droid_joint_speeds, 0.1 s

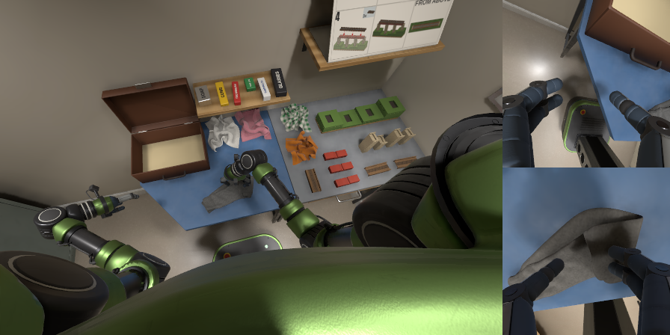R joints -20 -6 96 37 -71 113, 416 -25 61, 0 2 -100, -16 -99 -2, 56, tips 0 -37 146, 12 36 147, -12 36 146. L joints 52 3 89 58 -114 59, 421 419 122, 34 -24 -91, 17 -94 31, 60, tips 0 39 145, 12 -38 147, -12 -38 146. Torso joints 756. Base. Camera 91 -13 939, 40 -10 -91, -24 -97 0

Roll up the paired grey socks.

[0.37, -0.24, 0.17, 0.53, 0.08, -0.42, 0.50, 0.000, -0.013, 0.000, 0.000, 0.013, 0.000, 0.000, 0.013, 0.000, 0.00, 0.00, 0.00, 0.00, 0.00, 0.00, 0.52, 0.000, 0.000, 0.000, 0.000, 0.000, 0.000, 0.000, 0.000, 0.000, 0.000, 0.000, 0.000, 0.00]
